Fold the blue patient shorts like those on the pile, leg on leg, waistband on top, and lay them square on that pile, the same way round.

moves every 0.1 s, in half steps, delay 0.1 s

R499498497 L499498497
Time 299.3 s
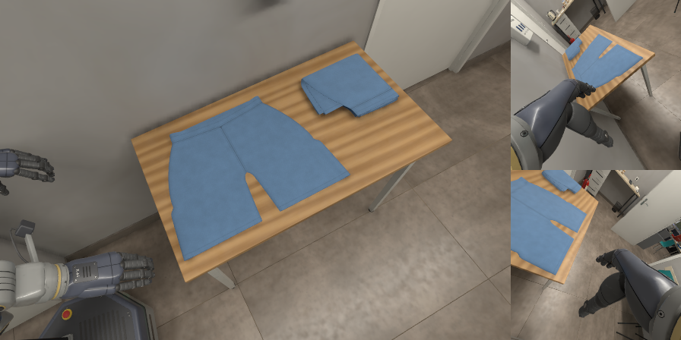C563 R416670272500600500594500533096t515488623i521606624m504606625r487607622l472604602e340673245 L339673329500600500405500467096t515512623i521394624m504394625r487393622l472396602e272682344

B501499501
B504495502
B508490505
B513485507
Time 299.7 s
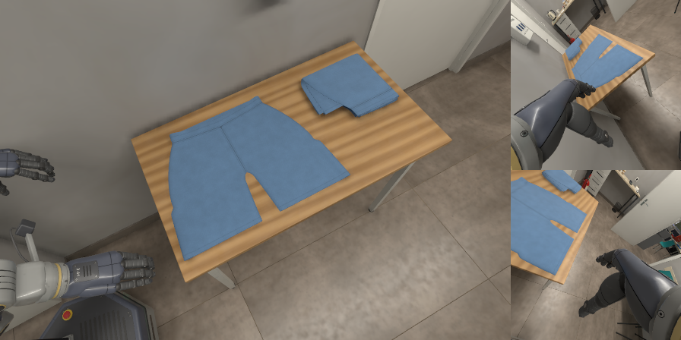C563 R417669272500600499594500533096t515488623i521606624m504606625r487607622l472604602e342673244 L340673328500600500406500467096t515512623i521394624m504394625r487393622l472396602e274681343

B517481510
B521477512
R499500497 B524473514
B528468516
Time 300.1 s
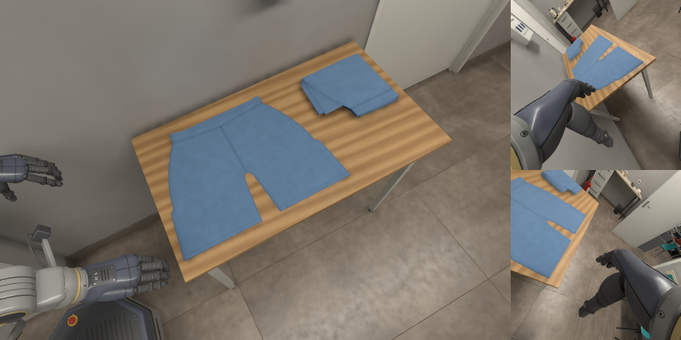C563 R427670270500600500593500537096t515488623i521606624m504606625r487607622l472604602e353673240 L349673324500600500407500463096t515512623i521394624m504394625r487393622l472396602e281681336

L497498496 B531464518
B535461519
B538459521
B540456523
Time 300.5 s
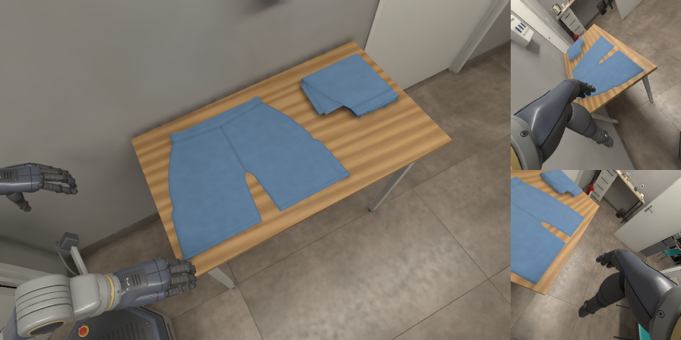C563 R444669267500600500591500542096t515488623i521606624m504606625r487607622l472604602e372673234 L362673316500600500409500458096t515512623i521394624m504394625r487393622l472396602e294681325

B542453524
B544451525
B546449526
B547448527
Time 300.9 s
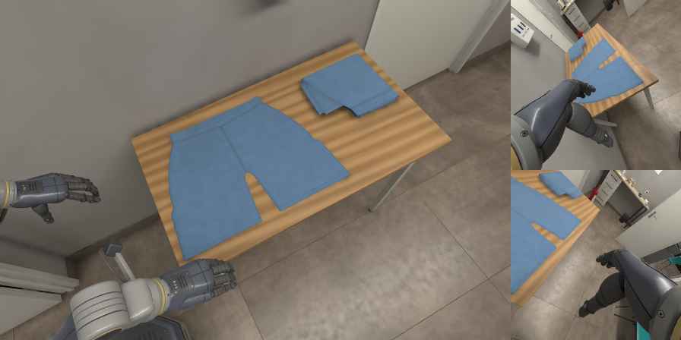C563 R465669266500600500587500549096t515488623i521606624m504606625r487607622l472604602e396673227 L380673309500600500413500451096t515512623i521394624m504394625r487393622l472396602e311682312

B548447527
B548446527
B549446527
B549447528
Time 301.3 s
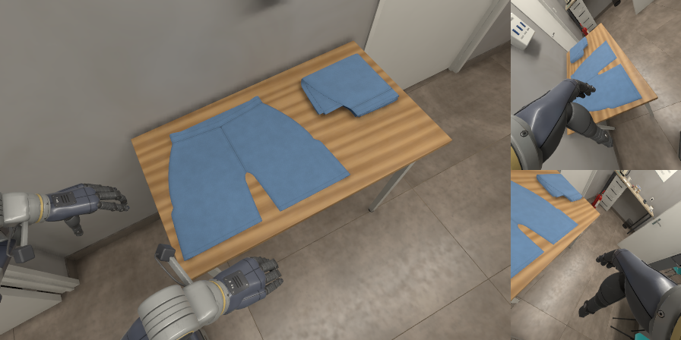C563 R489670267500600500583500556096t515488623i521606624m504606625r487607622l472604602e423673222 L401673302500600500417500444096t515512623i521394624m504394625r487393622l472396602e332682299

B548448527
B546448526
B545450526
B544452525
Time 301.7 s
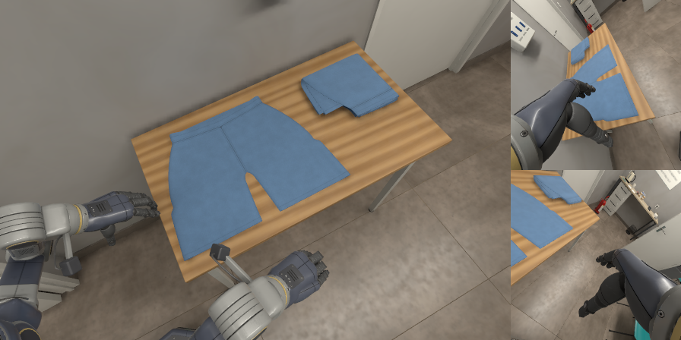C563 R512670269500600500578500563096t515488623i521606624m504606625r487607622l472604602e450673219 L421673297500600500422500437096t515512623i521394624m504394625r487393622l472396602e352682289

B541454523
B539456522
B536460521
B533463519
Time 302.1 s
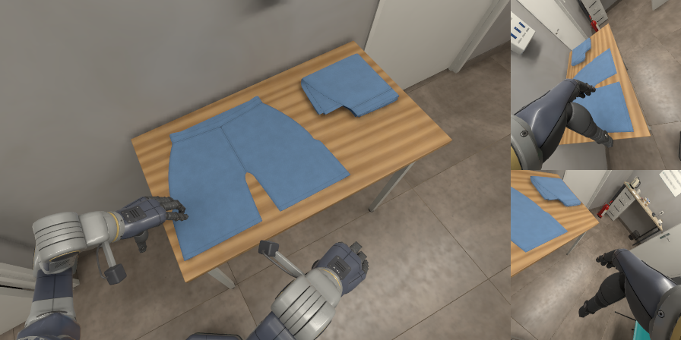C563 R531670273500600500573500568096t515488623i521606624m504606625r487607622l472604602e472673219 L438673294500600500427500432096t515512623i521394624m504394625r487393622l472396602e370682281

B530466517
B527470515
B523475513
B518479511
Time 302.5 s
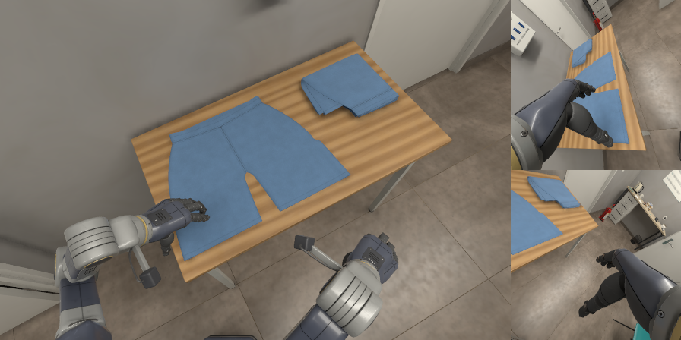C563 R544670276500600500570500571096t515488623i521606624m504606625r487607622l472604602e488673219 L450673293500600500430500429096t515512623i521394624m504394625r487393622l472396602e383682277

B514483509
B511487506
B507492504
hold
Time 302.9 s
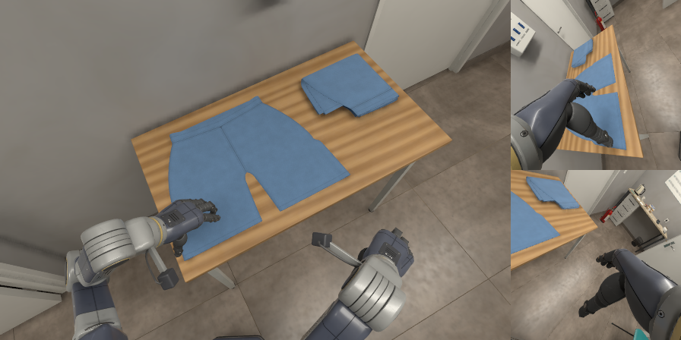C563 R550670278500600500569500573096t515488623i521606624m504606625r487607622l472604602e494673219 L455673293500600500431500427096t515512623i521394624m504394625r487393622l472396602e388682275

hold
hold
hold
hold
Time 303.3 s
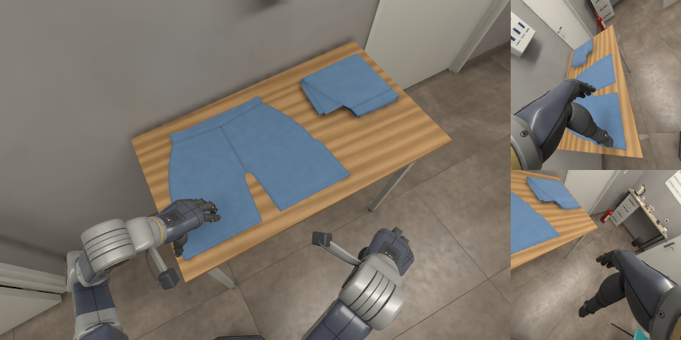C563 R549669278500600500569500573096t515488623i521606624m504606625r487607622l472604602e494673219 L455673293500600500431500427096t515512623i521394624m504394625r487393622l472396602e388682275

hold
B501499501
R497498496 B502497505
B505494511
